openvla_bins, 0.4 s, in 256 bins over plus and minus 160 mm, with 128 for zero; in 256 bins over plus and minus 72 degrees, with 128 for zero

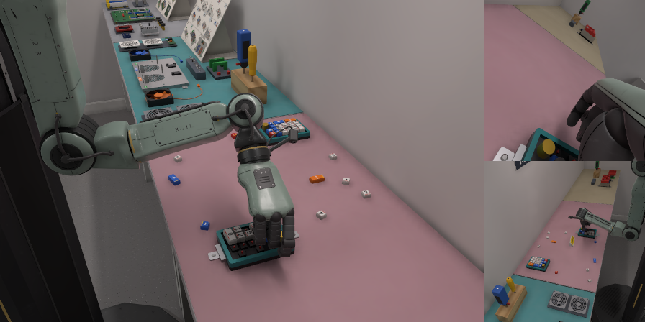R 66 162 796, 3 89 46, 25 44 -86, 32, tips 19 22 132, 21 93 135, 8 52 89, -13 49 80. Base. Camera 603, 0 -84 -54

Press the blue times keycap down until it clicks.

127 131 130 128 128 128 76 129 127 129 128 128 128 128 128 128 128 128 128 128 128 128
